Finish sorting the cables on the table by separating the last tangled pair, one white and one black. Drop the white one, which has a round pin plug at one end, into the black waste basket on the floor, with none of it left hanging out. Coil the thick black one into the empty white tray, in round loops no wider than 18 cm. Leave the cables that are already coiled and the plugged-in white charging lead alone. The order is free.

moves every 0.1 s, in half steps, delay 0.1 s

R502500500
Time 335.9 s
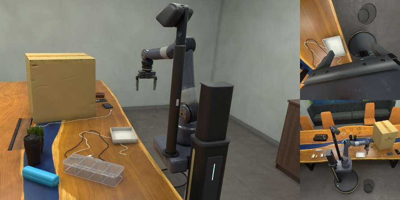C518 R497613666501600500595499532110e546530602

R497500494
R490498483
R478498465500498500500
R465500450500496500500
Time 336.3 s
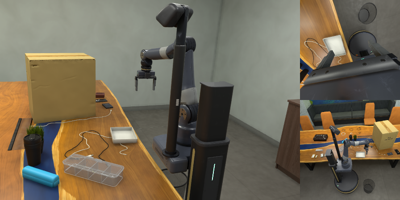C518 R495613663501600500594499533110e546530600

R451500432
R439500417500496502500
R433500408500494502500
R432500406500494502500
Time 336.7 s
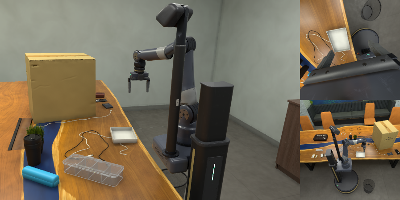C518 R484613648501600500594499535110e546529596

R432500406498496502500
R432500406498496500500
R432500406500496500500
R432502406
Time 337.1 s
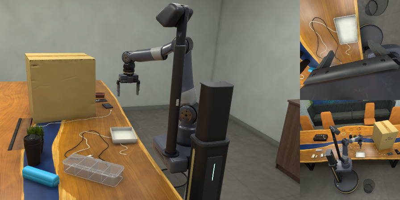C518 R467614625501600501592499539110e540529592

R432500408498498502500
R430500406498500502500
R432500406
R432502406
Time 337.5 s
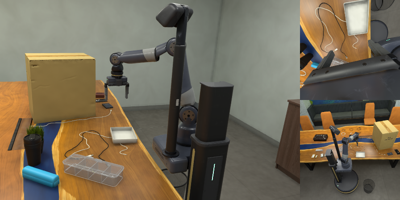C518 R453614607501600501592499539110e534531590

R432500408498502502500
R433500408
R439500415498502500500
R447500428
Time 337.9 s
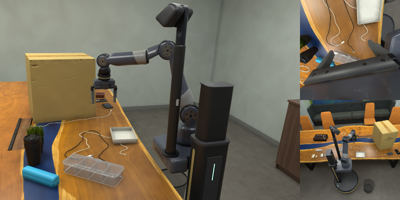C518 R436614585501600500593499538110e519536584

R461500448
R474500463500502502500
R488500483
R496498496
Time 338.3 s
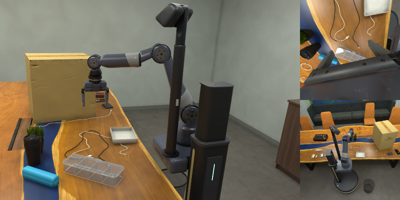C518 R430614576500600500593500537110e513540581

R502498500
hold
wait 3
R504498502
hold
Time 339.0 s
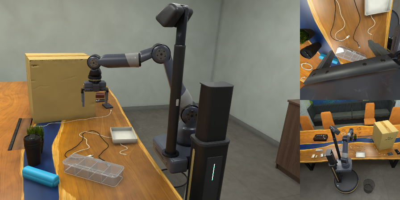C518 R430614576500600500593500537110e514539581

hold
R500500500500498500460
R494510497500496500460
R485524492500494500460
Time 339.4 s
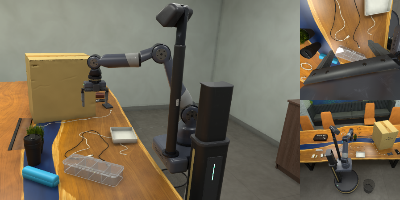C518 R430615576500600500592500538101e513540581

R471544487500492500460
R458562479500486500460
R445582472500482500460
R437594469500480502460
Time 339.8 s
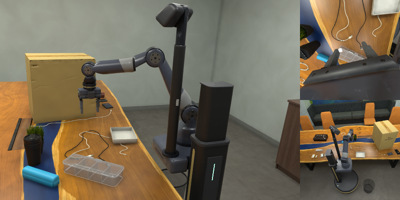C518 R422626573501600500589499545069e506544580

R435596469500480502460
R435598469500478502464
R435598467500478502500
R437596469498480502500
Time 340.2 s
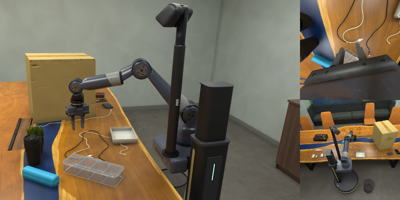C518 R406650565500600500580499560029e486565575

R444598474498482502500
R454596479500484502500
R471580485500490502500
R483566492500494500500
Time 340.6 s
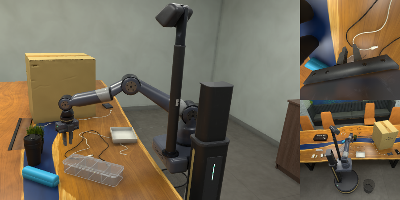C518 R396671560500600500572500569020e476584572

R492544497
R500528500
R502512500
hold
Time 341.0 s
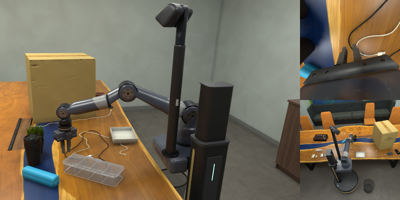C518 R395678560501600500572500570020e474590571

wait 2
R502500500
R500506500
R498510500
R498510500
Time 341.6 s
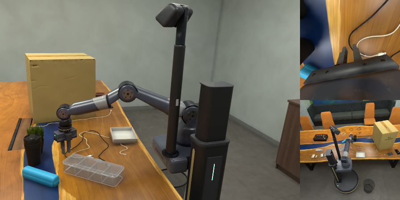C518 R395678559500600500572500570020e474590571

R500508500
R500508502
R502510502
R502510500
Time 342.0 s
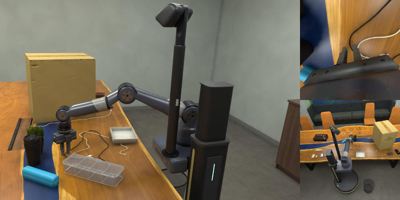C518 R394681560500600500572500570020e473593571

R502510500
R502510500
R502510500
R502510500
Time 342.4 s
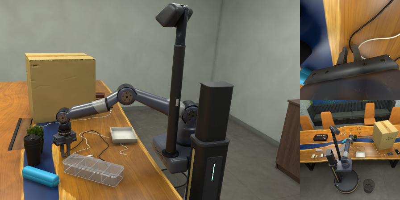C518 R394684560500600500572500570020e472594571

R500510500
R502510500
R502498500500500500497
R502498500500500500497
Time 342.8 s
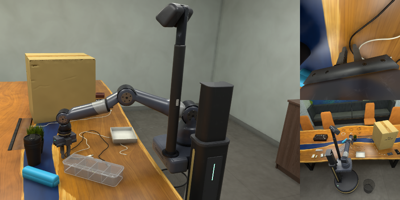C518 R394685559500600500572500570020e472595571

hold
hold
hold
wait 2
R502498502500500500483
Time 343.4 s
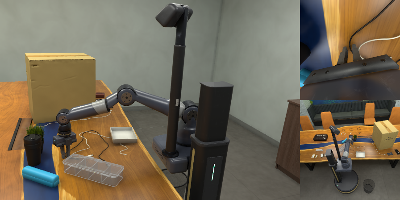C518 R394685559500600500572500570017e472595571

hold
hold
hold
hold
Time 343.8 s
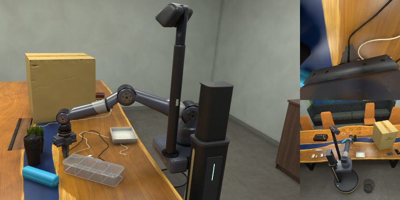C518 R394685560500600500572500570003e472595571

hold
R500498498500510502500
R500496498500522502500
R498490498500538500500
R498484498498552500500
